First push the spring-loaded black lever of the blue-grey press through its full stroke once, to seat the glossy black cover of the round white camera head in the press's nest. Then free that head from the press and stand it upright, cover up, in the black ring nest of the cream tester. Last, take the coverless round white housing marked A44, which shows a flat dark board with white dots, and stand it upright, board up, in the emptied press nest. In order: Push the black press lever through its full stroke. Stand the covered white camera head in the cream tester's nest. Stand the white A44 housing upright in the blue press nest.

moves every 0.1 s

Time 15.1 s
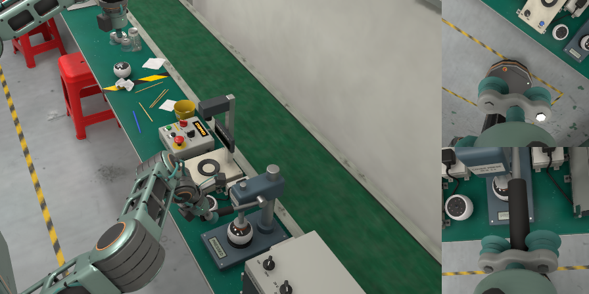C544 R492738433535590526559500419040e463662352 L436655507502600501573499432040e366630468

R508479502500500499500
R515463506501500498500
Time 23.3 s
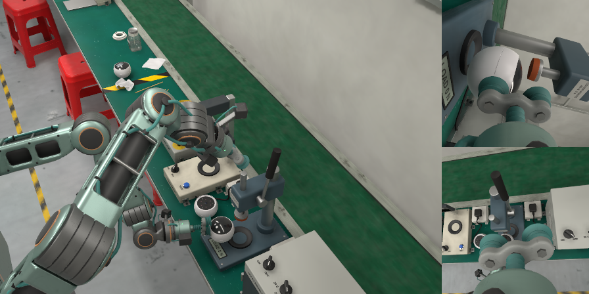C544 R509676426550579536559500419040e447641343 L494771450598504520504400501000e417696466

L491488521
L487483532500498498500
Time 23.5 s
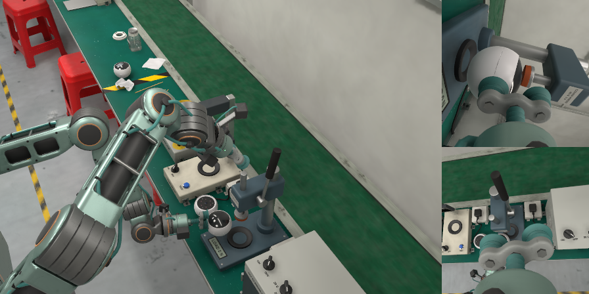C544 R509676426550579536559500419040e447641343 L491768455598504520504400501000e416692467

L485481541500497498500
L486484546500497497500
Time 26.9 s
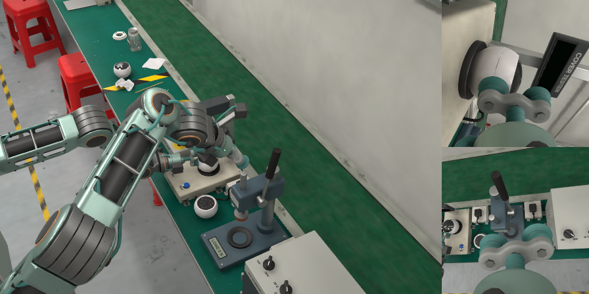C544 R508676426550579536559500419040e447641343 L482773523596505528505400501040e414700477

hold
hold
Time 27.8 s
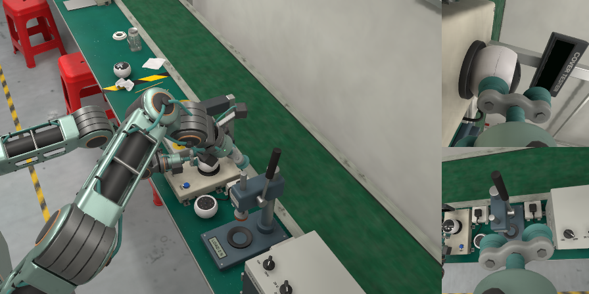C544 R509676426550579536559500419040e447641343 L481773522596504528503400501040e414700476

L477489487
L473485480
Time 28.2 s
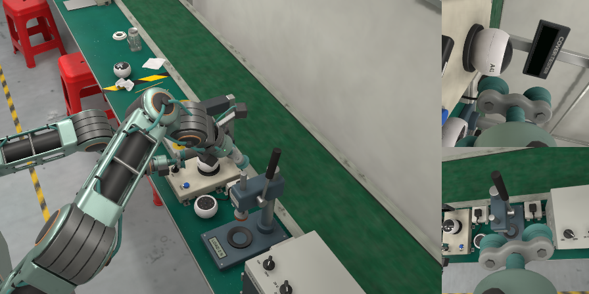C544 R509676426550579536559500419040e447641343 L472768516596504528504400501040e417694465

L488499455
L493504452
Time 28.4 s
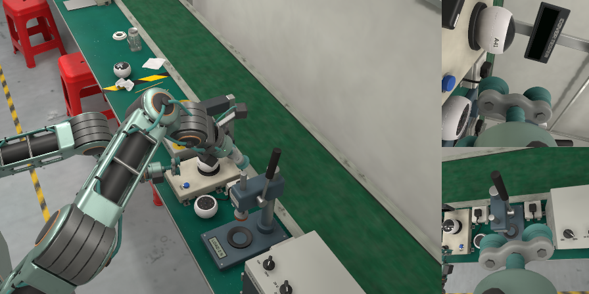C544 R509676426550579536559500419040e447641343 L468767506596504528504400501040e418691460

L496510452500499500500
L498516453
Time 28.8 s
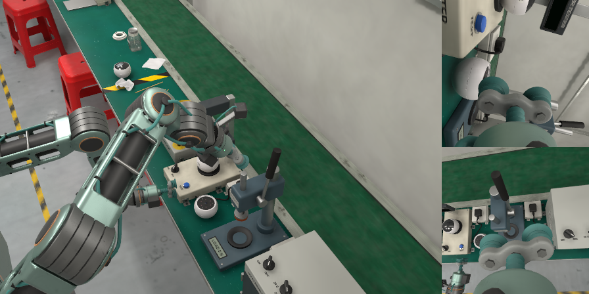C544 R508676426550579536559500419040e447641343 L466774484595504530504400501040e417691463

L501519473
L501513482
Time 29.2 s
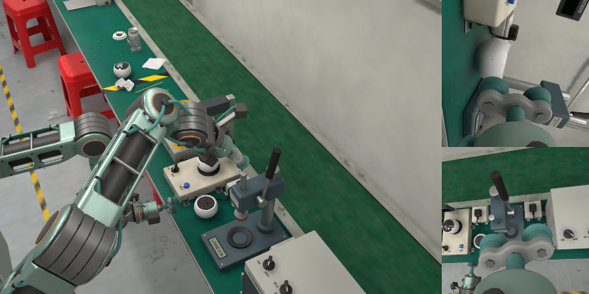C544 R509676426550579536559500419040e447641343 L467780476595504530504400501040e418696464

hold
hold
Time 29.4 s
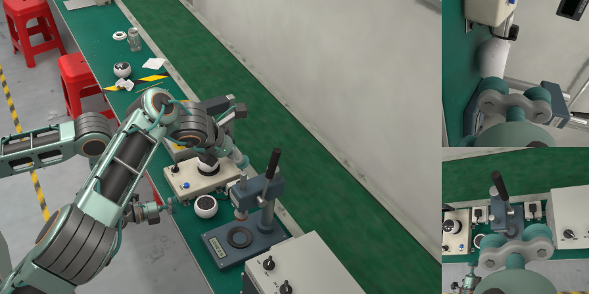C544 R508676426550579536559500419040e447641343 L467780476595504530504400501040e418696464

L507502502
L515505504500500500460
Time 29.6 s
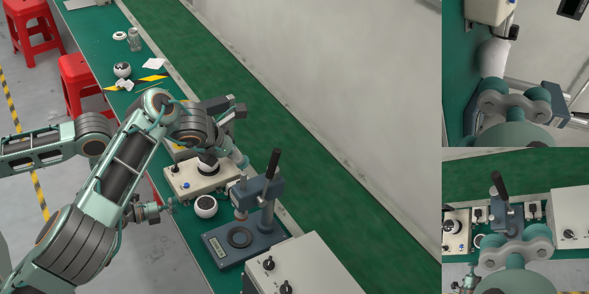C544 R509676426550579536559500419040e447641343 L467780476595504530504400501040e418697465

L522507507
L526508509e495514518
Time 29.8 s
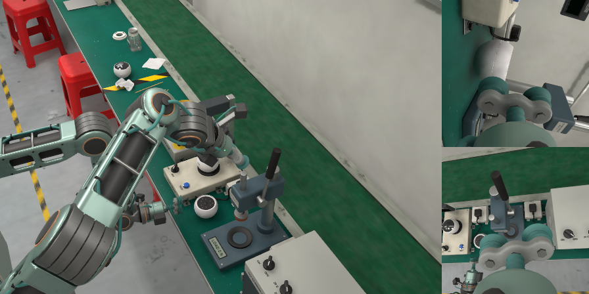C544 R508676426550579536559500419040e447641343 L471781477595504530503400501040e417699468

L523506507
L518502506
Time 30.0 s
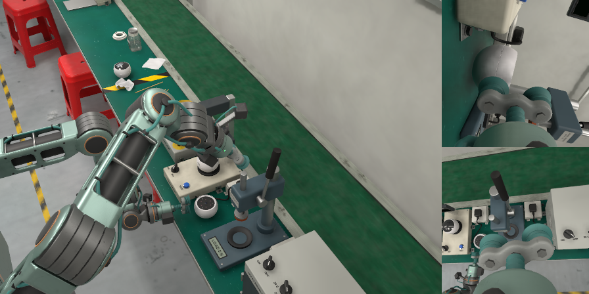C544 R509676426550579536559500419040e447642343 L478783479595504530503400501000e416702472

L512500504
L508500502
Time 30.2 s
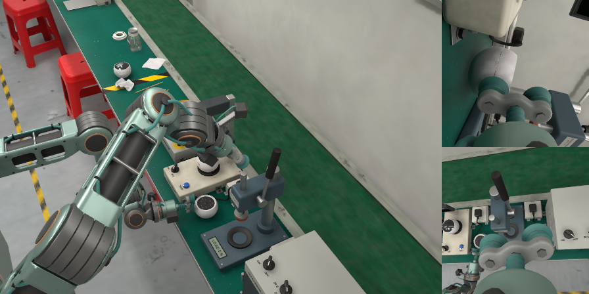C544 R509676426550579536559500419040e447641343 L481783480595504530504400501000e415703473

hold
hold
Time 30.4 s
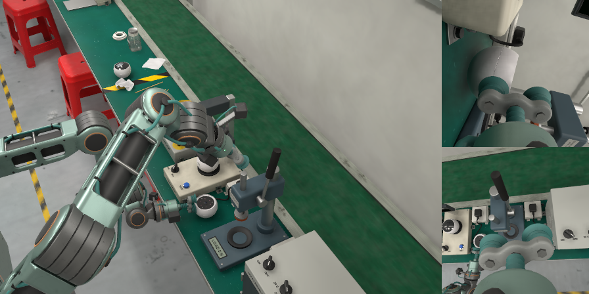C544 R509676426550579536559500419040e447641343 L482783480595505530504400501000e415702474

hold
L499493499
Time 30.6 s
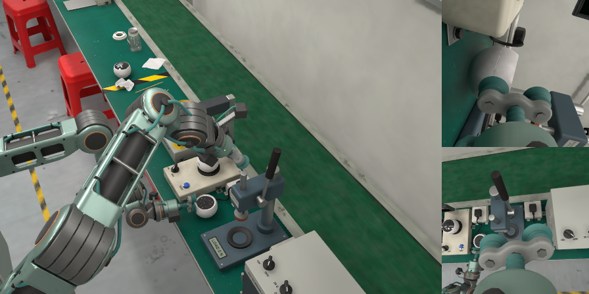C544 R509676426550579536559500419040e447641343 L482783480595505530505400501000e415702475

L499485498
L500475495
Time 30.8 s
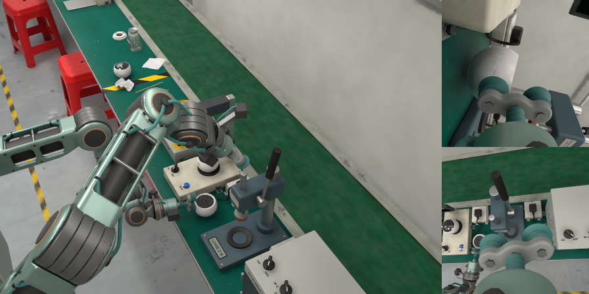C544 R509676426550579536559500419040e447641343 L481781480595506530505400501000e414699475

L502469491
L510473480500502497500
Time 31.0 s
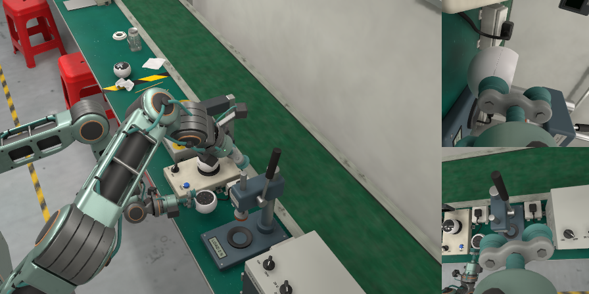C544 R509676426550579536559500419040e447641343 L482774478595506530506400501000e413693476

L518483469500504497500
L522491463501504498500
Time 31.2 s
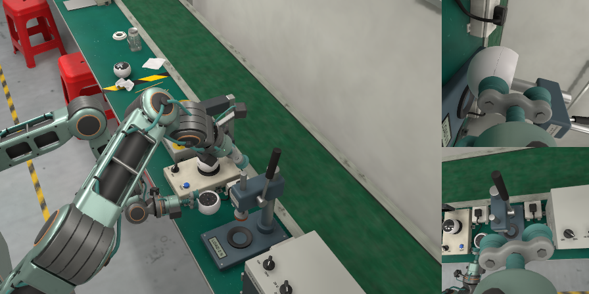C544 R508676426550579536559500419040e447641343 L485770472596505527505400502000e413691476

L523496462501504498500e505512495
L523497462501504498500e506515493
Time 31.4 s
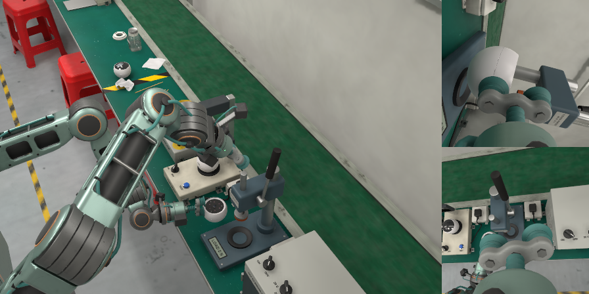C544 R509676426550579536559500419040e447641343 L490769463597505525505400501000e413694476

L521497465500504498500e507512488
L517498471500504498500
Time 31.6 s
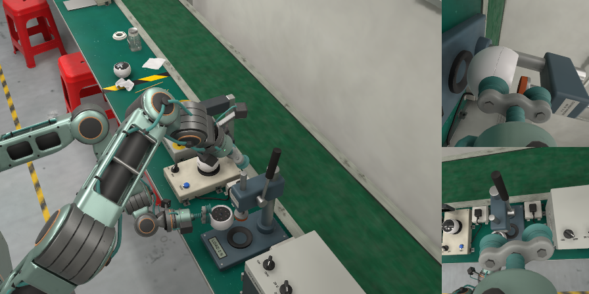C544 R508676426550579536559500419040e447641343 L495768456597505522505400501000e414696475

R500500499 L512498479
L506499489
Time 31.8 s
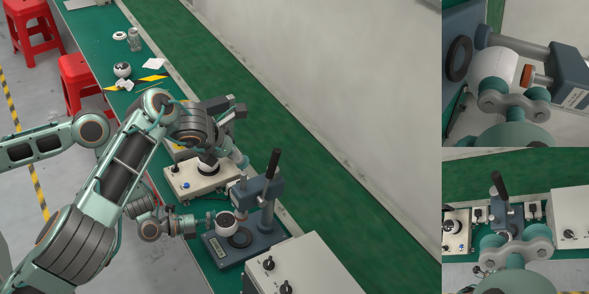C544 R509676426550579536559500419040e447641343 L498768451598505520505400501000e415698473

hold
L500499500500501498500
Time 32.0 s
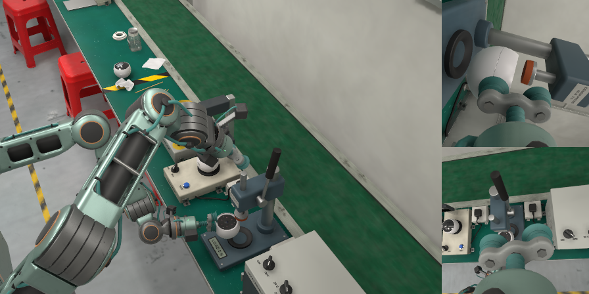C544 R509676426550579536559500419040e447641343 L498768450598505520505400501000e415698473

L500499500
L500500500501500497500
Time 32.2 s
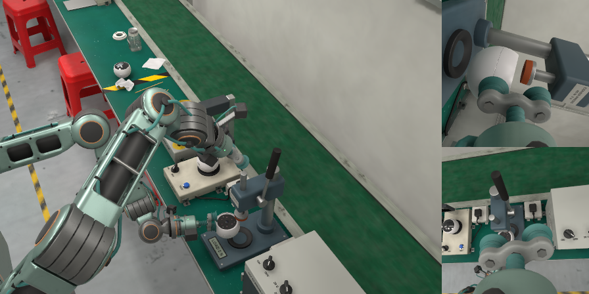C544 R508676426550579536559500419040e447641343 L498768450598505519505400501000e415698472

hold
hold
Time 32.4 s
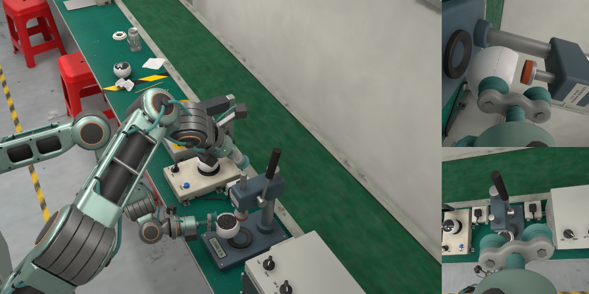C544 R509676426550579536559500419040e447641343 L498768450598504519504400501000e416698472

L507502502
L515506503
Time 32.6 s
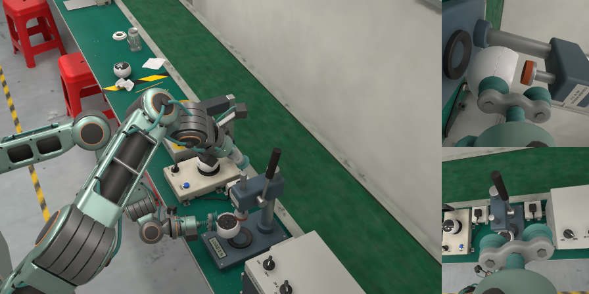C544 R508676426550579536559500419040e447641343 L499768451598504520504400501000e416699472

L521510504
L522513505
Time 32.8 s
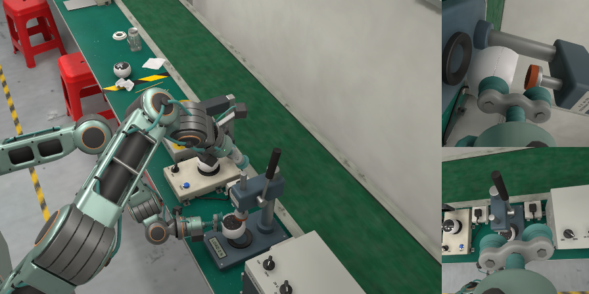C544 R508676426550579536559500419040e447641343 L504770451598504520504400501000e416702471

L515515503
L506515501
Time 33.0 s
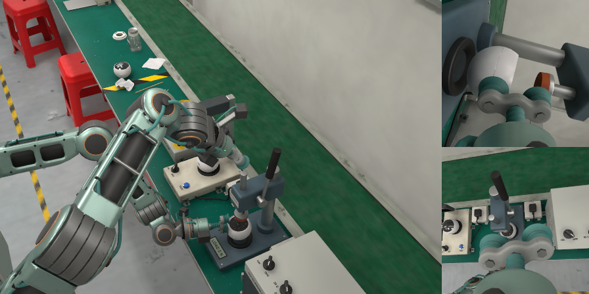C544 R509676426550579536559500419040e447641343 L508774452598504520504400501000e417706469

L501512500
L499508500
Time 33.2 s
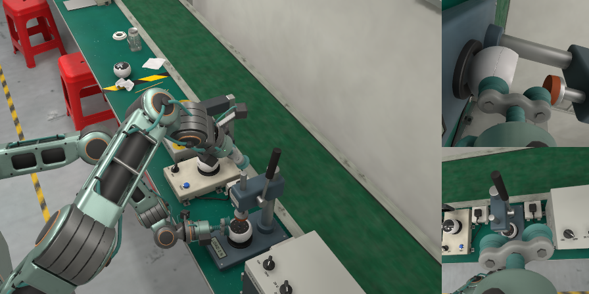C544 R509676426550579536559500419040e447641343 L508777452598504520504400501000e417709468

L499504500
L500502500500500500530
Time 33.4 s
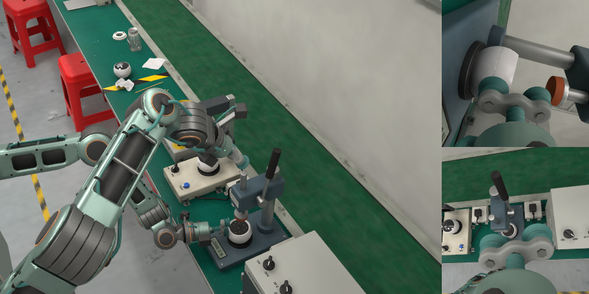C544 R509676426550579536559500419040e447641343 L508778452598504520504400501000e418709468

hold
hold
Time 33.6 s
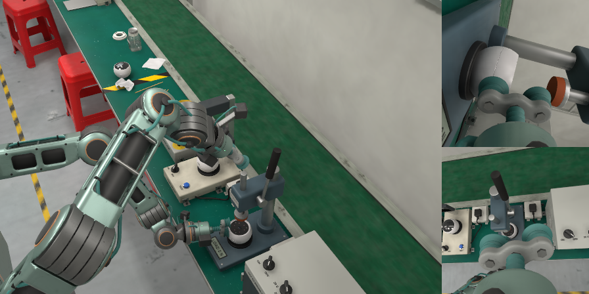C544 R509676426550579536559500419040e447641343 L508778452598505520505400501000e417709468

hold
hold
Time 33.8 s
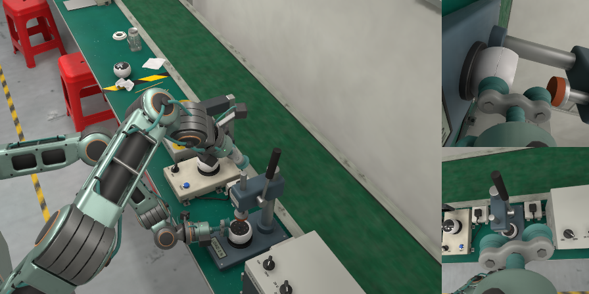C544 R508676426550579536559500419040e447641343 L508778452598505520504400501040e418709468

hold
hold
hold
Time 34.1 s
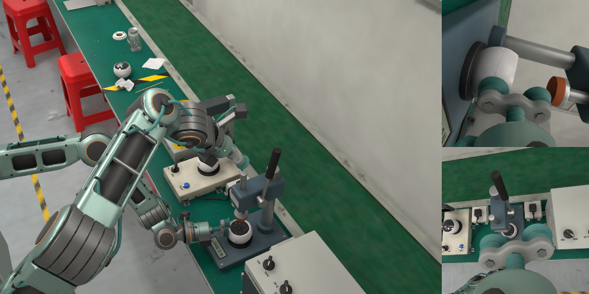C544 R509676426550579536559500419040e447641343 L508778452598504520504400501040e418710468

hold
hold
L493498498e499497503
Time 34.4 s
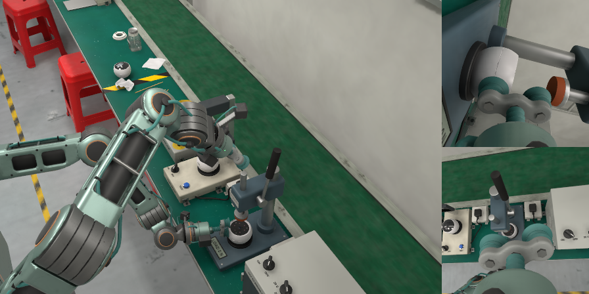C544 R509676426550579536559500419040e447641343 L508778452598504520504400501040e418710468

L486496497e498492504
L478491496e499483504
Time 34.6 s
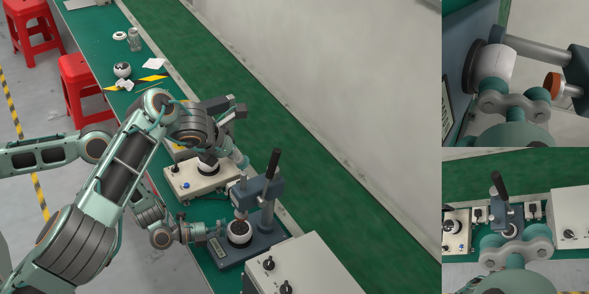C544 R509676426550579536559500419040e447641343 L505777452598504520504400501040e417708469

L472487495e498477503
L469485494e498475503
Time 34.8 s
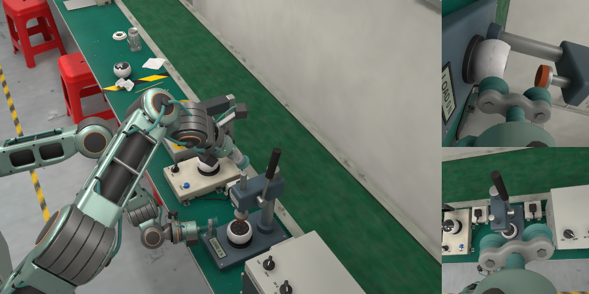C544 R509676426550579536559500419040e447641343 L497774450598504519504400501040e417703469

L469485494e498476500
L475488495e499480497
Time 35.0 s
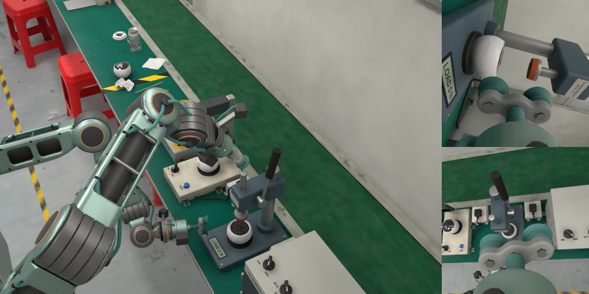C544 R508676426550579536559500419040e447641343 L490771449598504519504400501040e416698470

L483492496e499488497
L492495498
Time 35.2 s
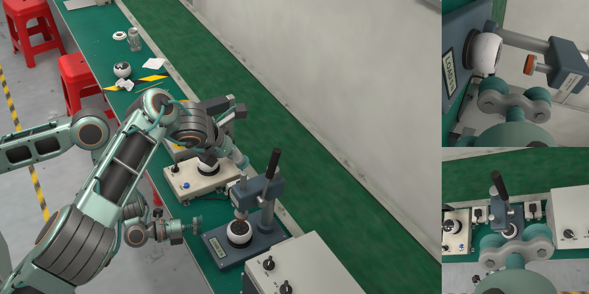C544 R509676426550579536559500419040e447641343 L487769448598504519504400501040e416695469

hold
hold
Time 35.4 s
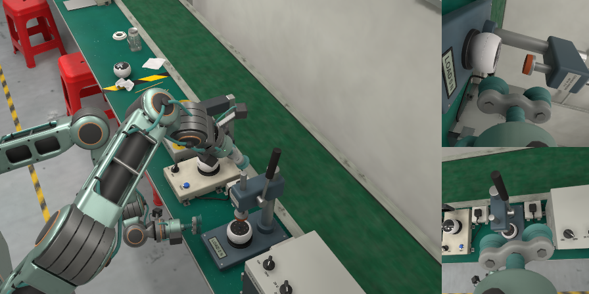C544 R509676426550579536559500419040e447641343 L487769448598504520504400501040e416694469

hold
hold
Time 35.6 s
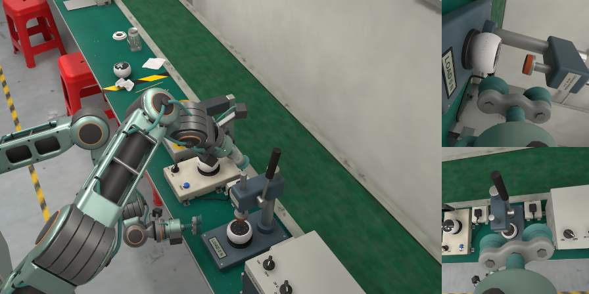C544 R509676426550579536559500419040e447641343 L487769448598504520504400501040e416694469

hold
hold
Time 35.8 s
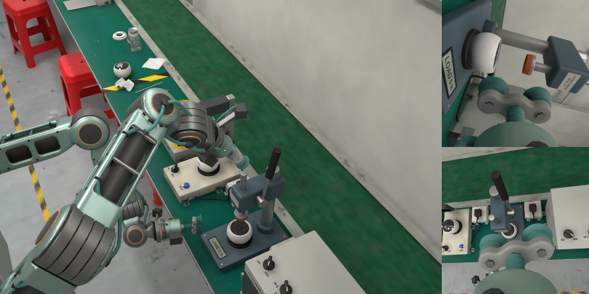C544 R509676426550579536559500419040e447641343 L487769448598504520504400501040e416694469

hold
hold
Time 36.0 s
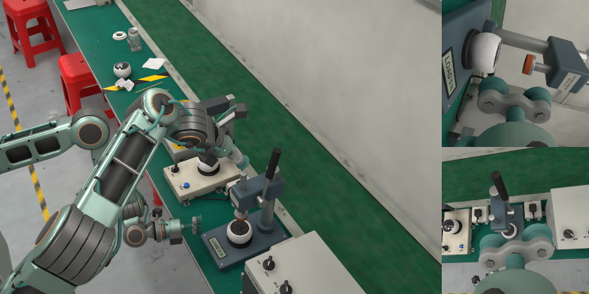C544 R509676426550579536559500419040e447641343 L487769448598504520504400501040e416694469

done
